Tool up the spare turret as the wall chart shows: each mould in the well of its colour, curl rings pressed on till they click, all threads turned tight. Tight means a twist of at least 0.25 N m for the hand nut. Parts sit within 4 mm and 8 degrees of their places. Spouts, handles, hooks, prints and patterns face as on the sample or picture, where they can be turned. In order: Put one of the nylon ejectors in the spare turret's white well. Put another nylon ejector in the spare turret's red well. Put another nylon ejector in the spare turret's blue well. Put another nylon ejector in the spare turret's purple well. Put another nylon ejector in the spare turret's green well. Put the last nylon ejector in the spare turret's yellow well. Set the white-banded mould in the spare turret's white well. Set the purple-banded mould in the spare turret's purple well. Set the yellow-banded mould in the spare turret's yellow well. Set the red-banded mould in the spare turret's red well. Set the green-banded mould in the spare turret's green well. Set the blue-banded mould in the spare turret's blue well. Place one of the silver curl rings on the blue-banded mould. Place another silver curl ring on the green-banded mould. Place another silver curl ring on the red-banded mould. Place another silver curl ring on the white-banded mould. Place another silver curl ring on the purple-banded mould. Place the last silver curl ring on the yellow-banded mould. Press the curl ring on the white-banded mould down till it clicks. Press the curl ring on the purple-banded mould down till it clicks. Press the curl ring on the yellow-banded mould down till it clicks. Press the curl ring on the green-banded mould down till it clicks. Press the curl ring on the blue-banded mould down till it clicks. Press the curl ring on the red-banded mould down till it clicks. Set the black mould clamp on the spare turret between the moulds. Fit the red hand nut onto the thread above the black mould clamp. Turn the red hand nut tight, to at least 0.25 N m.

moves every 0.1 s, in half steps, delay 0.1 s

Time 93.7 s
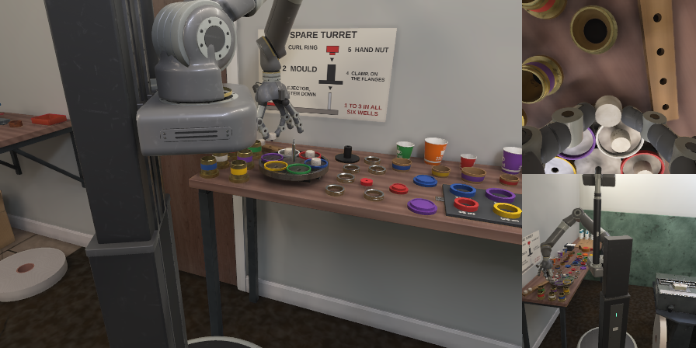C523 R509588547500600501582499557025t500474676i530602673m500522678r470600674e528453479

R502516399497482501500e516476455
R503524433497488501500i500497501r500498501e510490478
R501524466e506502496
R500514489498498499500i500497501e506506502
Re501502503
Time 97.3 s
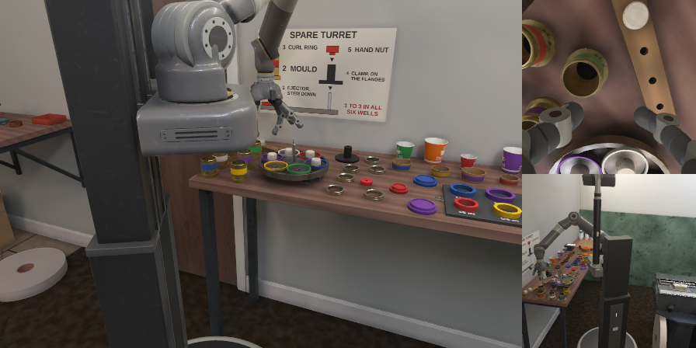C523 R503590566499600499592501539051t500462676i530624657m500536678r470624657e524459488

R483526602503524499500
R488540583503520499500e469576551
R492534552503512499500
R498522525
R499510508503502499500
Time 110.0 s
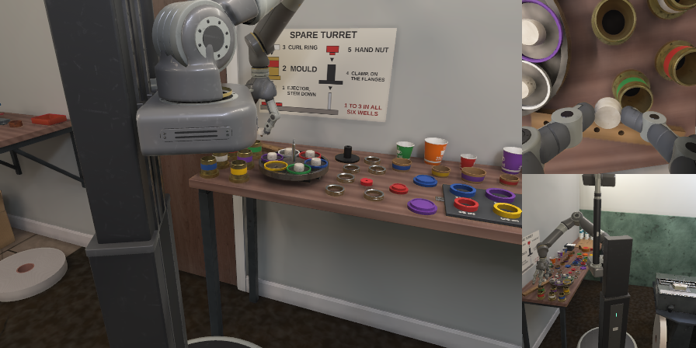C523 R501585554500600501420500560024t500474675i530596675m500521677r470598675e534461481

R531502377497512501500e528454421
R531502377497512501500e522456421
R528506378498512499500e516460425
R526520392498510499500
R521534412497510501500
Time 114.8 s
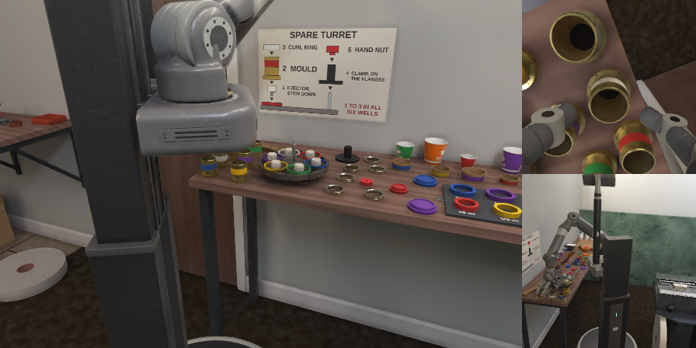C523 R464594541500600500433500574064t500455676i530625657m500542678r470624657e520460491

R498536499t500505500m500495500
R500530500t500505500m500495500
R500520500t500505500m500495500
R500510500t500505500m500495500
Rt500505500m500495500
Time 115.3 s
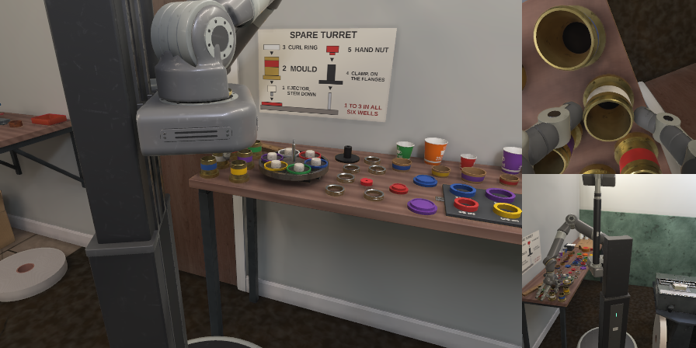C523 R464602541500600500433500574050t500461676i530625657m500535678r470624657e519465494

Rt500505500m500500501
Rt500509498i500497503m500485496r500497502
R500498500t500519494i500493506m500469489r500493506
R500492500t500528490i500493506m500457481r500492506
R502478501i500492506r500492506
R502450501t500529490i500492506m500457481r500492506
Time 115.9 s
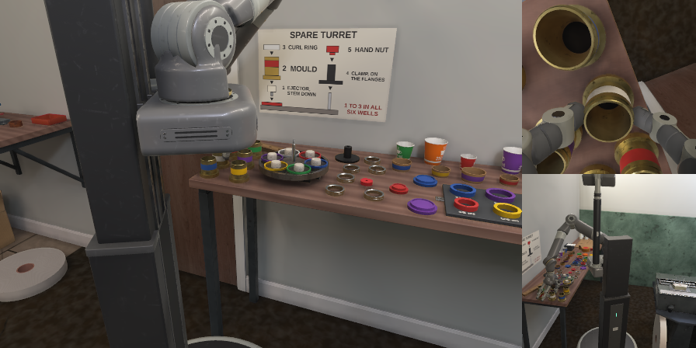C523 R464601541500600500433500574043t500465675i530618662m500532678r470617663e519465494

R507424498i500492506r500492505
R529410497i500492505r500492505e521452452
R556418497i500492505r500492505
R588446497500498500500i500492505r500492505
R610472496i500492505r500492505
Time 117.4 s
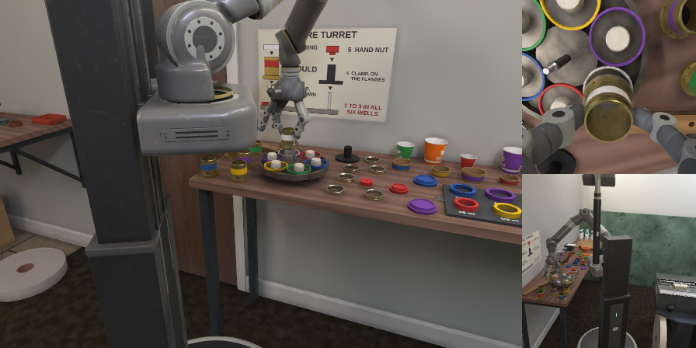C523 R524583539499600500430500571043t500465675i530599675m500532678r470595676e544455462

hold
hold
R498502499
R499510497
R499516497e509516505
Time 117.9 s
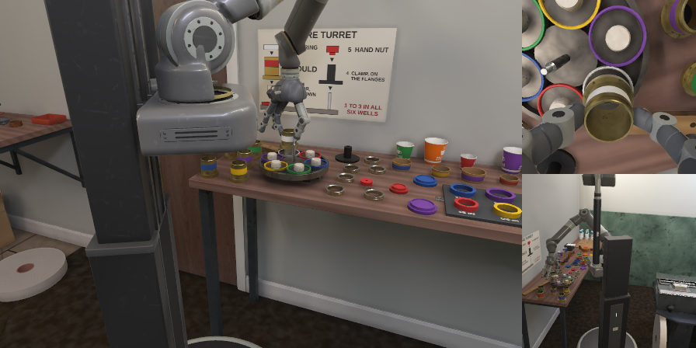C523 R523585540500600500430500571043t500465675i530599675m500532678r470595676e544455463

R499520497e508518507
R501516498
R500510500
R498502499
R501500498
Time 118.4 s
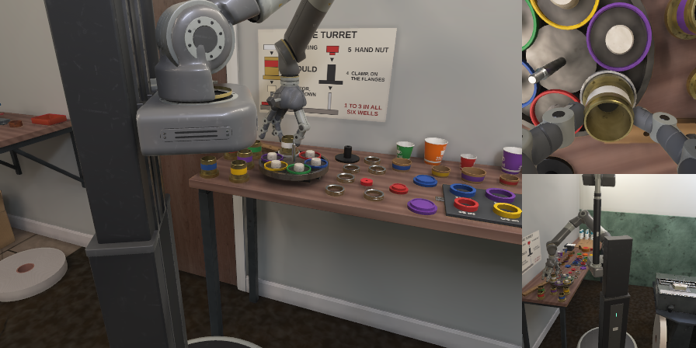C523 R523590539500600500430500571043t500465675i530599675m500532678r470595676e545459464

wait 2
R498500499t500522493m500466487
R498498499t500508498m500488497
R498496499t500499500m500501500
R500494500t500498500m500502500
Rt500497500m500503500
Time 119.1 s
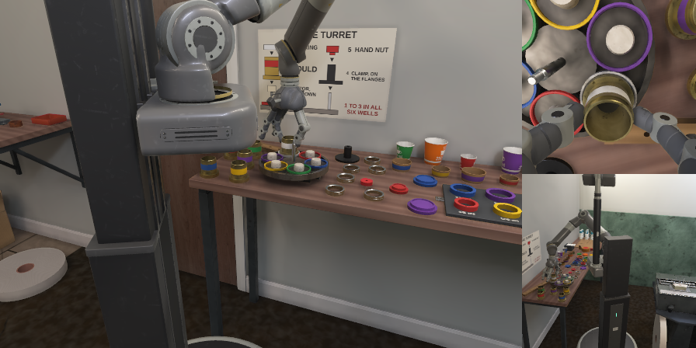C523 R524590539500600500430500571046t500464676i530599675m500533678r470595676e545459465

Rt500497500m500503500
Rt500495500i500512492m500505500r500513493
Rt500497500i500519488r500520489
Ri500519487r500518490
R498498499t500496500i500513490m500504500r500516489
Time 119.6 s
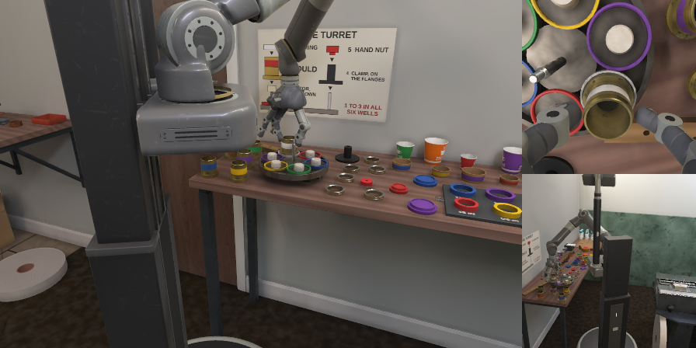C523 R524589539500600500430500571056t500459676i530610669m500538678r470606670e545459464

R498492499500498500500t500494500m500506500r500511492
R496482499i500505496r500508494
R486462497500496500500r500504497
R469448497500490500500i500505496m500502500
R439460498500480500500i500503497
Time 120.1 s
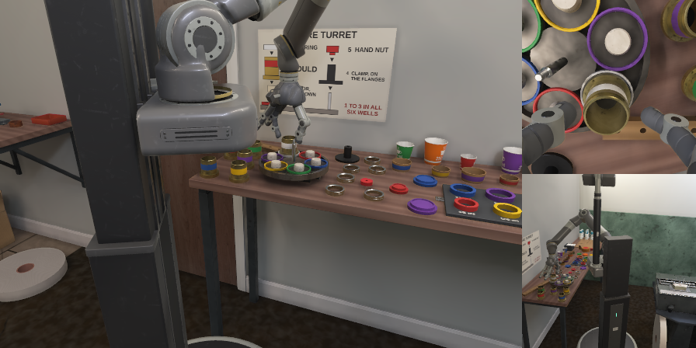C523 R522585539500600501429500570067t500454676i530622660m500544678r470624658e544456463

R411484498500472500500r500501499e476488521
R394512499498466499500i500503498e475504540
R389536497498464499500i500504496e474518556
R399550496500468500500i500502498
R418554498500474500500
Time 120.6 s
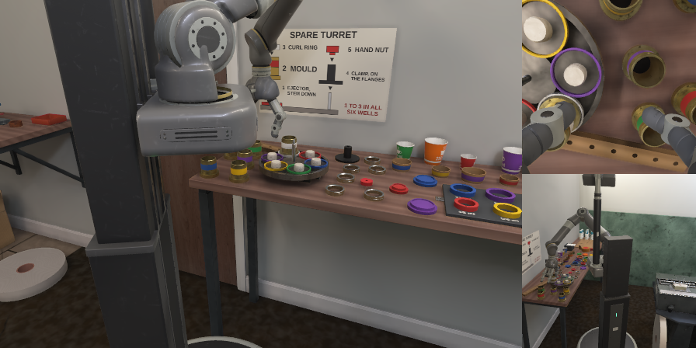C523 R498584538500600500412500548069t500453676i530624658m500545678r470625657e537454470

R448540498499484502500
R475520498501492503500
R492506497
R499502497500500500500
hold
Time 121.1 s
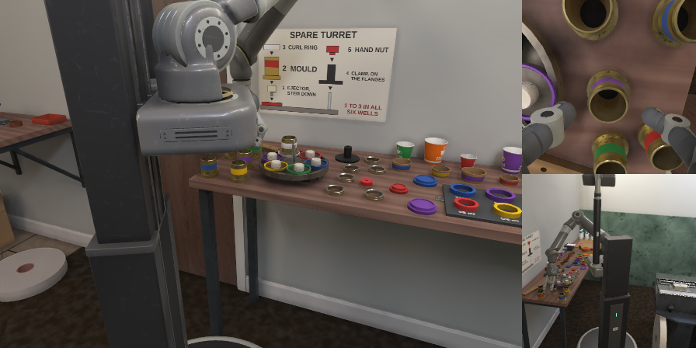C523 R485592538500600500407500536069t500453676i530625657m500545678r470625657e533459480

hold
R501508503t500504500m500496500
R503520503t500505500m500495500
R501532503m500495500
R500536500t500505500m500495500
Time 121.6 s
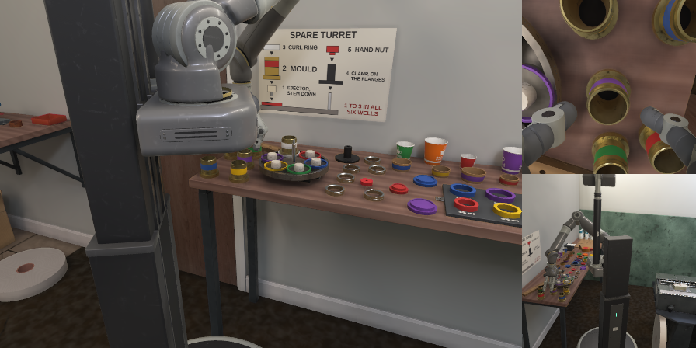C523 R486595538500600500407500536064t500455676i530625657m500543678r470625657e533461481

R500528500t500505500m500495500
R502518501t500505500m500495500
R500510500t500505500m500495500
Rt500505500m500495500
Rt500505500m500495500
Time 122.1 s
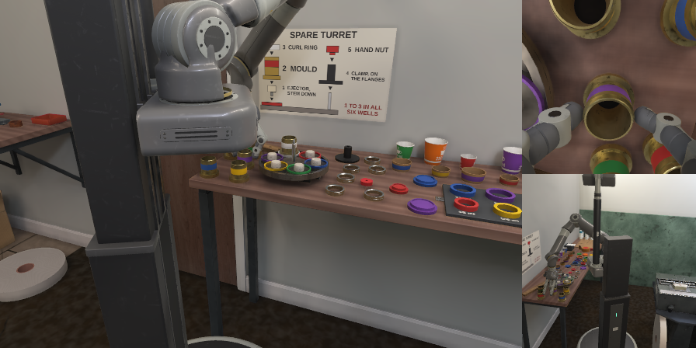C523 R486602539500600500407500536050t500462676i530625657m500535678r470625657e533465484

Rt500501500m500499500
R500498500t500511497i500496503m500483495r500497503
R500488500t500521493i500493506m500467488r500494506
R500474500t500529489i500492506m500457481r500493506e505488487
R505442498500498500500t500528490i500492506r500492506e506468470
R515414493500496500500t500529490i500492506m500457481r500492506e506446453
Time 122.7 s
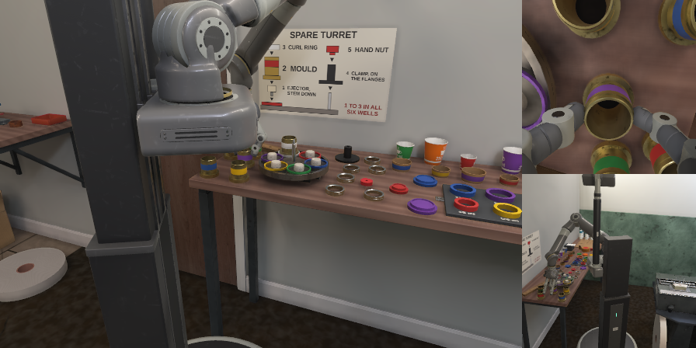C523 R486598539500600500407500536044t500465675i530617663m500532678r470619662e533464483

R543406479500492500500i500492505r500492506e515440433
R571422468500486500500i500492505r500492505e529450419
R589456459500482500500i500492505r500492505e534468421
R589486459500480500500i500492505r500492505e532486435
R561504471500486500500i500492505r500492504
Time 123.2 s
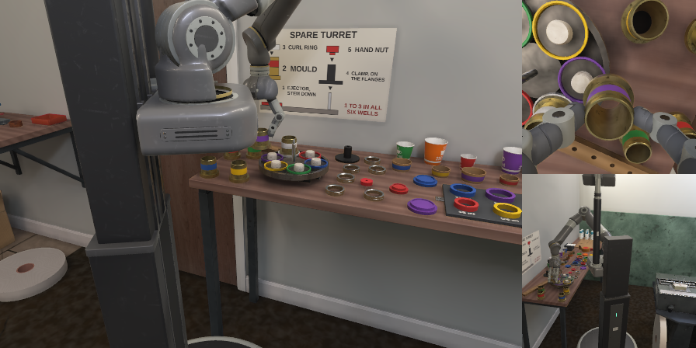C523 R503581531500600500403500524043t500466675i530605671m500532678r470606671e539451465

R533510484498494499500i500492504r500494503
R513508494498498499500
Rr500495502
Ri500498501
hold
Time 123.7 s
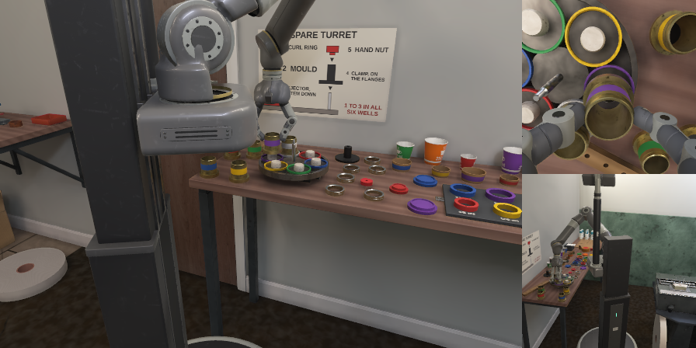C523 R509583528500600500402500519043t500466675i530596676m500532678r470597675e543452459

R498496499
R498502499
R499508497
R499516497
R499520497499500502500
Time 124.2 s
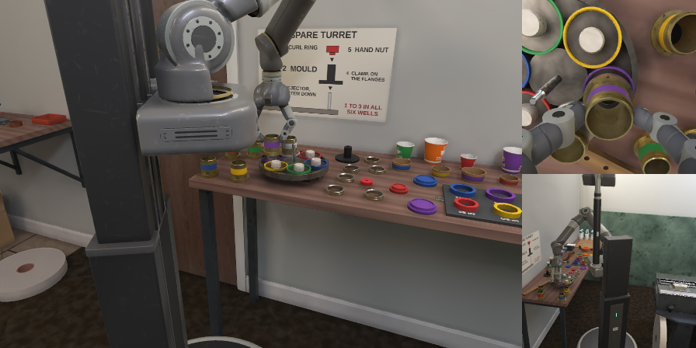C523 R509585528500600500402500519043t500466675i530595676m500532678r470595676e543452460

R501516498
R500508500
R498502499
R499498497
R501496498
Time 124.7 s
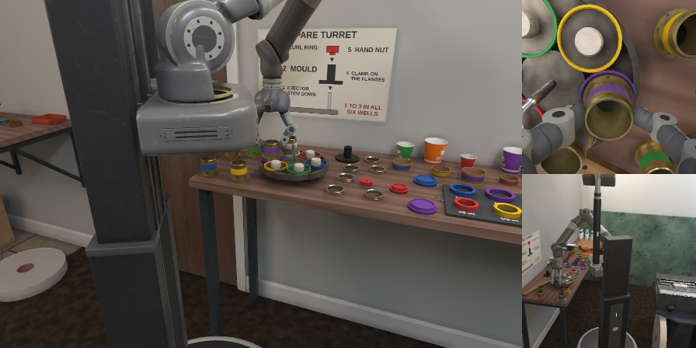C523 R509590528499600499402499519043t500465675i530595676m500532678r470595676e544455462

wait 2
R498500499t500515496m500477493
R498498499t500501500m500499500
R498496499t500499500m500501500
R499496497t500498500m500502500
R501496498t500497500m500503500
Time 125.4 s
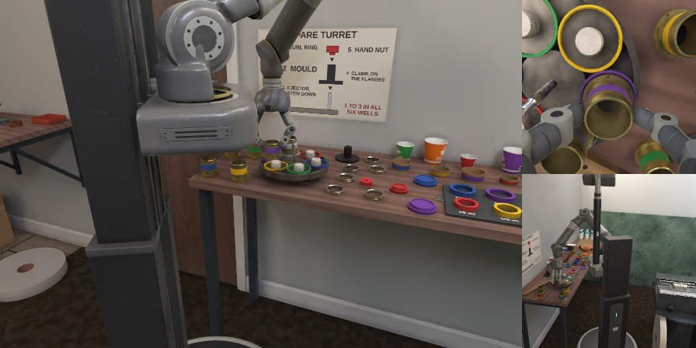C523 R509589528499600500402499519048t500463676i530595676m500534678r470595676e544455462

Rt500495500i500508496m500506500r500508496
Rt500495500i500517491r500519490
R500500500t500497500i500522486m500503500r500520488
R500498500t500497500m500503500r500515489
R500490500t500494500i500513490m500506500r500510492
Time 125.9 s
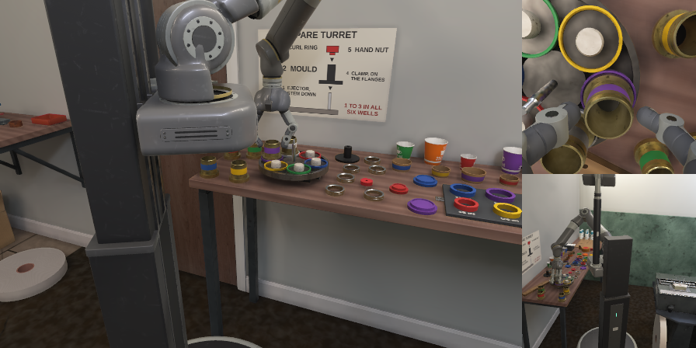C523 R509589528499600500402499519058t500458676i530613666m500540678r470614666e544455462

R497480497500498500500r500509493
R486462491500490500500i500505496r500506495
R472448484501482498500i500503498
R446460466501466498500
R424484452500450500500e485480495
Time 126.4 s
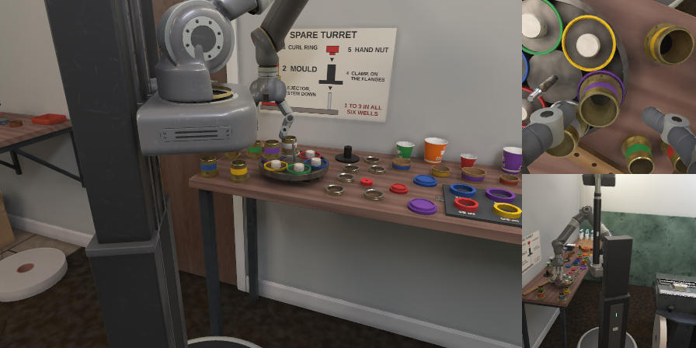C523 R505580525500600500400500509069t500453676i530625657m500545678r470621660e541449458

R415516446500444500500r500503497e488498517
R416538449500444500500i500502498e487510538
R434552459500456500500i500502498r500503497e490522547
R455554471499472502500
R480540484499486502500r500503497
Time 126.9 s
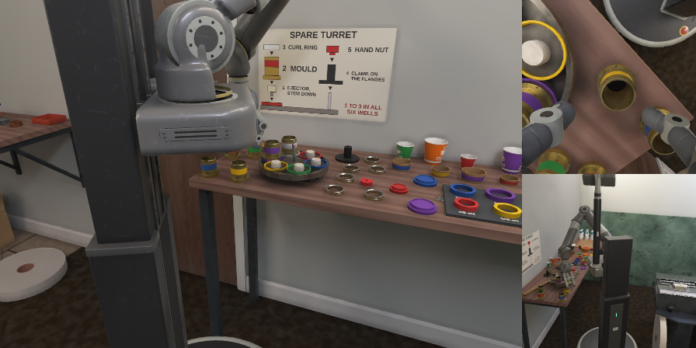C523 R484588512501600500407501462069t500453676i530623659m500545678r470619662e537448464

R493522495i500503497r500503497
R498508499r500503497
Rr500503497
hold
Rr500505496
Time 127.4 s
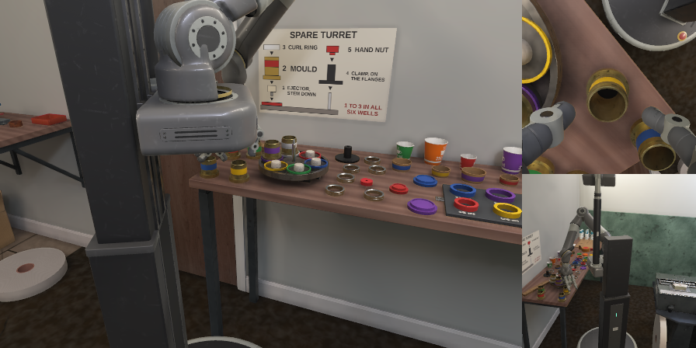C523 R482592511500600500409500459069t500453676i530623659m500545678r470616665e537452469

R500502500t500504500i500502498m500496500r500509492
R500510500t500505500m500495500
R500520500t500505500m500495500
R500530500t500505500m500495500
R502534501t500505500m500495500
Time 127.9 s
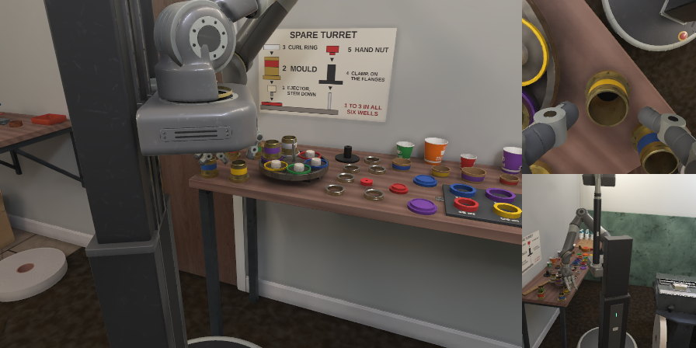C523 R482596511500600500409500459060t500457676i530622660m500541678r470620661e537454470

R500530500t500505500m500495500
R500520500t500505500m500494500
R500510500t500505500m500494500
Rt500505500m500494500
Rt500505499m500492498
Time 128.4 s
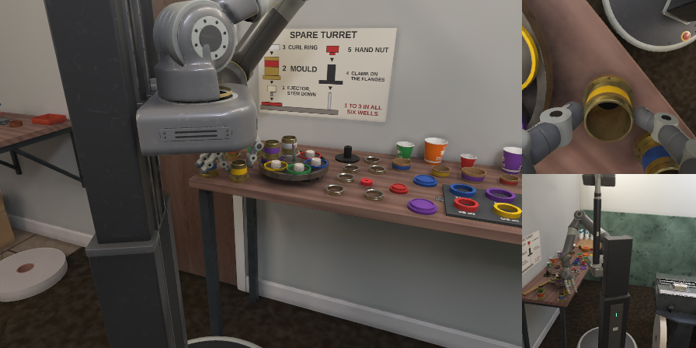C523 R483602512500600500409500459048t500463676i530622660m500534679r470620661e537458475

Rt500515496i500499500m500475492r500502499
R498498499t500525492i500496503m500461484r500498502
R500492500t500528490i500493505m500457481r500494505
R500480500t500530490i500495504m500457481r500492506
R503450499i500497502r500492506
R509424499i500499501r500494504e500450447
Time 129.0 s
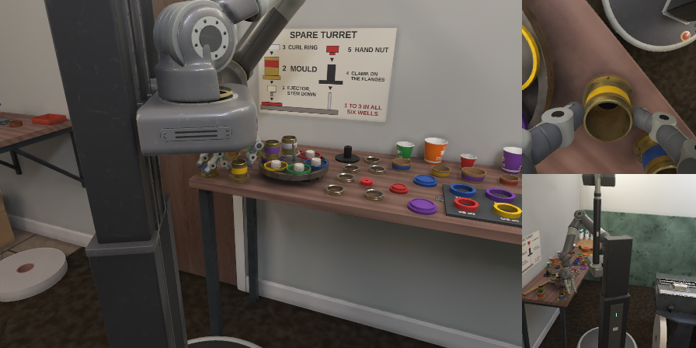C523 R483600512500600500409500459044t500465675i530610669m500531678r470615665e537457474

R530406498500504500500i500498501r500494504e504442423
R554402496500510500500i500497502r500495503e506440405
R583412493500516500500r500495503
R601430491500518500500i500497502r500496502
R596466492498516499500i500498501r500496502
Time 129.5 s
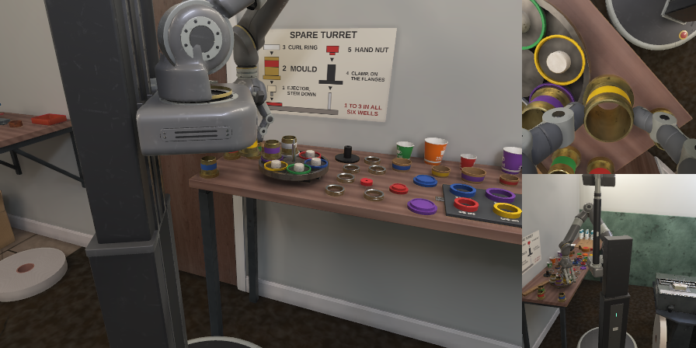C523 R494577511500600501406500465044t500465676i530608671m500532678r470606671e539442452

R578502496498512499500r500496502
R547532498500508500500i500499500r500496502
R522546499501504498500i500498501r500496502e519530519
R505538498i500496502r500496502e513526524
R500520500e503512516
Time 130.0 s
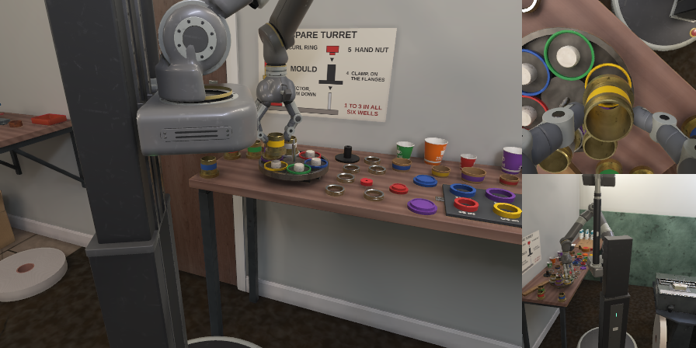C523 R512580509499600500403499475044t500465676i530604672m500532678r470600674e544444444

Ri500496502r500497501
R498498499
Ri500497501r500498501
hold
Ri500497501r500499500
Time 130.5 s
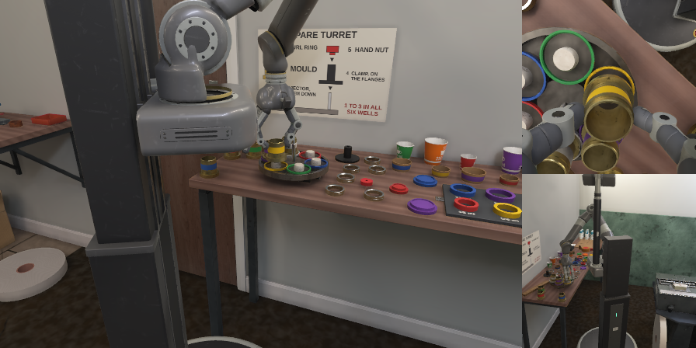C523 R512583510500600500403500475044t500465676i530599675m500532678r470596676e544446446

R499502497i500496501
R499510497502500501500
R498518499
R498520499
R498516499
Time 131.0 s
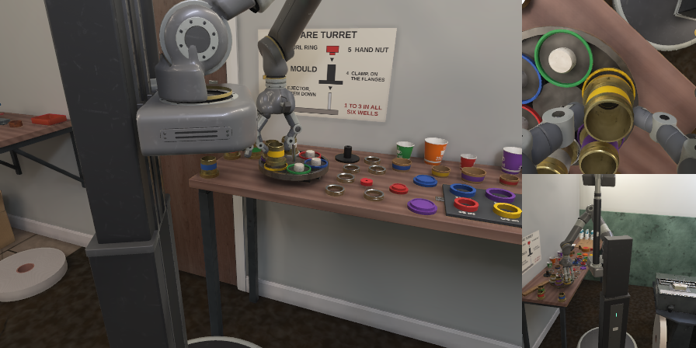C523 R512587509500600501403500475044t500465676i530594676m500532678r470594676e545447447

R500510500
R501504498
R500504500
hold
hold
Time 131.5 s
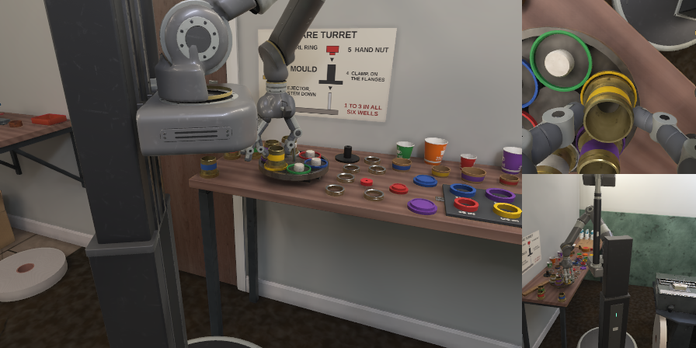C523 R512590509500600501403500475043t500465676i530594676m500532678r470595676e546449449

hold
R497502501t500515496m500477493
R498498499t500499500m500499500
R500496500t500498500m500501500
R500496500t500498500m500502500
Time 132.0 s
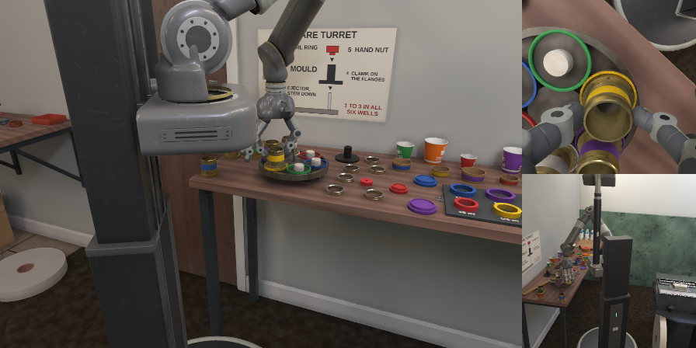C523 R512590509500600501403500475047t500463676i530594676m500533678r470595676e546449449

Rt500497500m500503500
Rt500495500i500509496m500506500r500509496
Rt500495500i500519490r500519490
Rt500498500i500518490r500520488
R500498500t500497500i500516490m500504500r500516489
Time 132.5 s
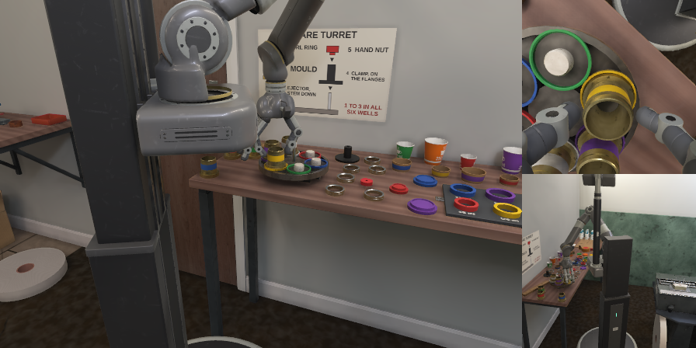C523 R512590509500600501403500475058t500458676i530607670m500539678r470608670e546449449

R500490500t500495500i500513491m500506500r500512491
R497478501500502500500t500495500i500510492r500509493
R490460511500510500500
R480448527500518500500i500503497r500502498
R462458554500532500500
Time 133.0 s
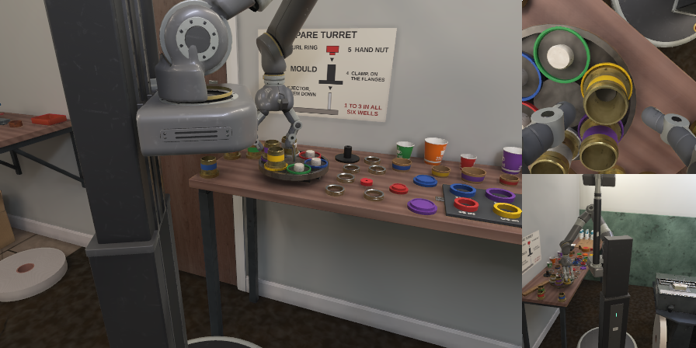C523 R510583511500600501402500480068t500454676i530623658m500545678r470624658e544446447

R445478578499546502500e480510563
R435492594499554502500r500503497e476524585
R429498598500558500500e466528594
R427500597500560500500
R427506597500560500500
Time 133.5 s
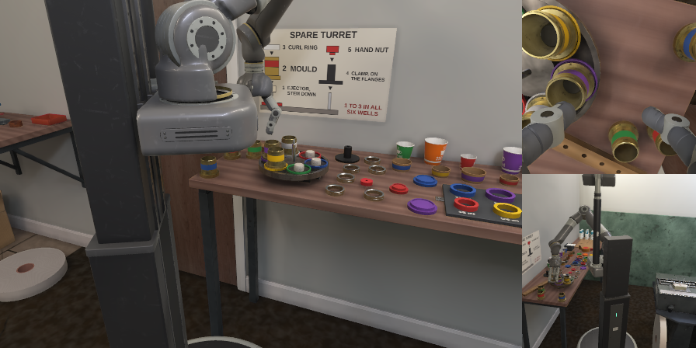C523 R494578534500600500404500528069t500453676i530624657m500545678r470622659e537448465

R428520600502558501500
R432536597502556501500
R438550584502550501500e453564583
R450556569502542501500
R470542542502526501500
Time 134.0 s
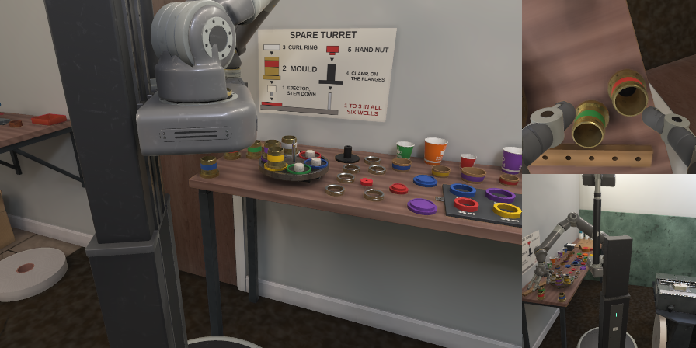C523 R475587559500600499431501572069t500453676i530624657m500545678r470622659e522461490

R486522521503512499500
R498510506
hold
R502500501502500501500
hold
